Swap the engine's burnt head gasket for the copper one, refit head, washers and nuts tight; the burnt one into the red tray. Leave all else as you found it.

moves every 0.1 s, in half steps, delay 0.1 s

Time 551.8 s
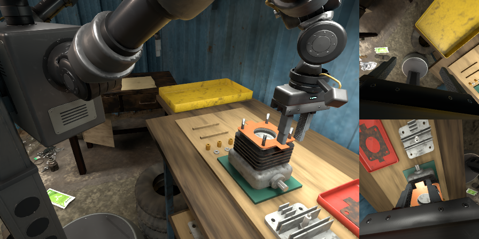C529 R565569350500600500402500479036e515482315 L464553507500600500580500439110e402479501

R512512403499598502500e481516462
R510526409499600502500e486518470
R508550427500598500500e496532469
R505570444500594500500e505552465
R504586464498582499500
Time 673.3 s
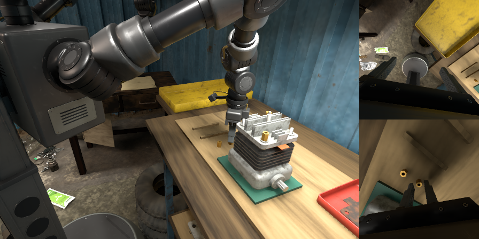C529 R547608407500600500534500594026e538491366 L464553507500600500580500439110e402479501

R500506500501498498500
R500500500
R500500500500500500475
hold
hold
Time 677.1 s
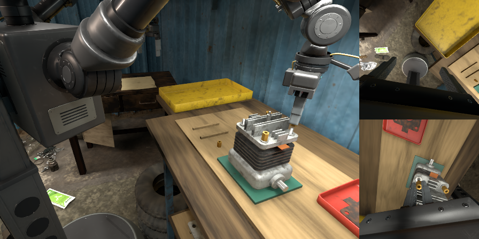C529 R572565364500600500441500419013e518470336 L464553507500600500580500439110e402479500

R499516502
R500516500
R500516500
R500514500500508500500
R500508500500544500500
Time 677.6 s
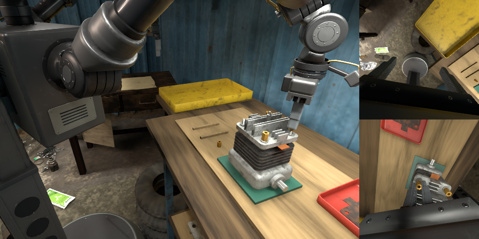C529 R572569364500600500441500419013e519472336 L464553507500600500580500439110e402479500

R500504500500586500500
R500504500500608500500
R501504498500614500500
R501504498500614500500
R501504498500614500500
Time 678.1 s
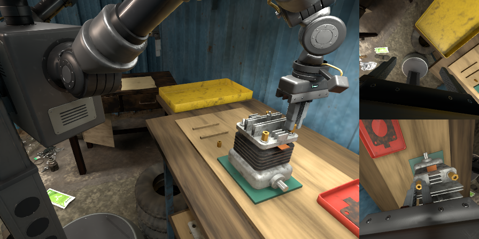C529 R572569364500600500403500476013e521476333 L464553507500600500580500439110e402479500

R501504498500614500500
R501504498500614500500
R499504497500614500500
R499504497500614500500
R498504499500614500500
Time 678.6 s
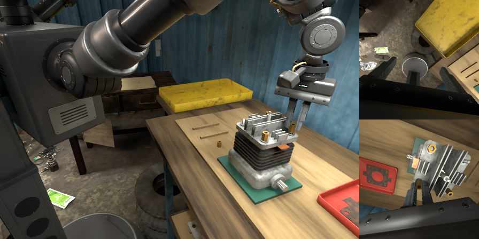C529 R572569364500600500428500569013e523481328 L464553507500600500580500439110e402479500

R498504499500614500500e505510496
R498504499500616500500
R498504499500614500500e502500501
R498504499502614501500
R498504499502614501500e499498502
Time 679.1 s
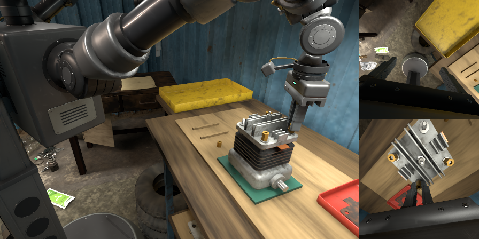C529 R572569364500600500520500598013e524484327 L464553507500600500580500439110e402479500

R498504499500614500500
R500504500500614500500e501500503
R500504500502614501500e502500501
R500504500502614501500
R500504500502614501500e501502498
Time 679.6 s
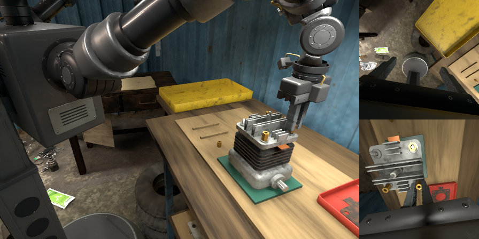C529 R572569364501600500594500535013e524484327 L464553507500600500580500439110e402479500

R500504500502614501500
R500504500500614500500e498496503
R500504500500614500500
R500504500500614500500e499498502
R500504500502606501500
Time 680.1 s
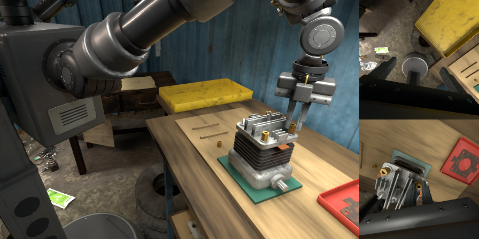C529 R572570364500600500580500439013e524484327 L464553507500600500579500439110e402479500

R500504500500570500500
hold
hold
hold
R502502501500500500510
R502502501500500500506
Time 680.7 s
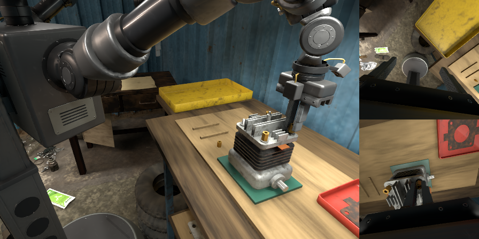C529 R572570364500600500540500408013e525485327 L464553507500600500580500439110e402479500

hold
R500502500
R500492500e496490502
R500472500e490478505
R499466502500476500500e487474509
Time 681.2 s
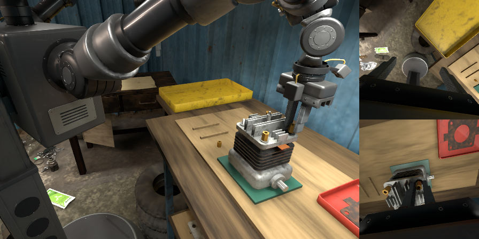C529 R572570364500600500540500408019e525484327 L464553507500600500580500439110e402479500

R497480501500434500500e486476510
R498494499500402500500
R501500498500390500500
R500500500500386500500
R500500500500386500500
